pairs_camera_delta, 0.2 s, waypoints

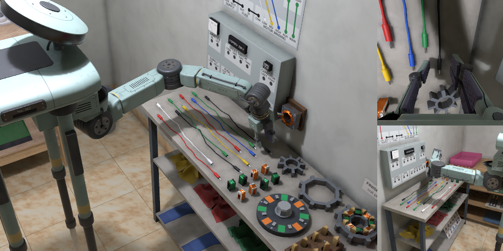R 295 58 1817, 20 67 71, 81 -52 26, 40. Base. Camera 1223, 1 -78 -62

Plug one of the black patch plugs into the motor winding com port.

position x=+3 y=+12 z=+12 rotation rx=+0.0 ry=+0.3 rz=+0.3 grip=-21 | base forward=+0 left=+0 turn_left=+0.0
